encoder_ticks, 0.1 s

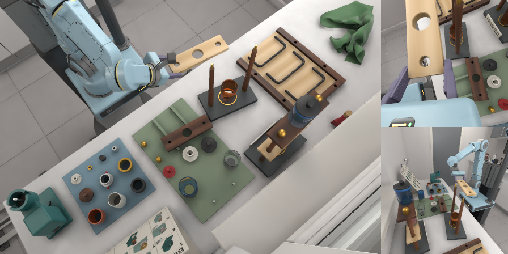R joints -17 2 -9 119 43 70 53, 427 199 285, 13 78 -61, 99 -16 0, 61. Torso joints 459. Base. Camera 853 -21 1055, -31 18 -93, 61 79 -5
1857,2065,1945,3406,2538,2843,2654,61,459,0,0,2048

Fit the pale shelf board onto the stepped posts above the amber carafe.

1830,2059,1969,3333,2525,2815,2782,52,459,0,0,2048
